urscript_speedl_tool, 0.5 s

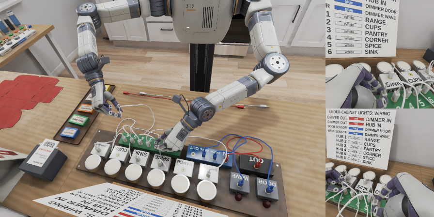R -242 525 450, 55 82 -16, -27 0 -96, 2, tips 14 35 125, 17 58 126, 7 45 62, -10 43 56, -22 42 51. L -92 615 351, -72 68 18, 27 3 96, 1, tips 16 -36 124, 16 -58 125, 7 -45 63, -10 -43 56, -22 -41 51. Base. Camera 1485, -9 75 65, 99 12 0

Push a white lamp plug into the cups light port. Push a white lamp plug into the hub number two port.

speedl(in_tool([0.000, 0.000, 0.000, 0.00, 0.00, 0.00]), a=5) # right
rq_move(255) # right
set_thumb([0.000, 0.000, 0.000]) # right
set_index([0.000, 0.000, 0.000]) # right
set_middle([0.000, 0.000, 0.000]) # right
set_ring([0.000, 0.000, 0.000]) # right
set_little([0.000, 0.000, 0.000]) # right
speedl(in_tool([-0.017, 0.003, 0.018, 0.00, 0.00, 0.00]), a=5) # left
rq_move(254) # left
set_thumb([0.000, -0.006, -0.006]) # left
set_index([0.002, 0.010, -0.006]) # left
set_middle([0.000, 0.000, 0.000]) # left
set_ring([0.000, 0.000, 0.000]) # left
set_little([0.000, 0.000, 0.000]) # left
set_base([0.000, 0.000, 0.000])
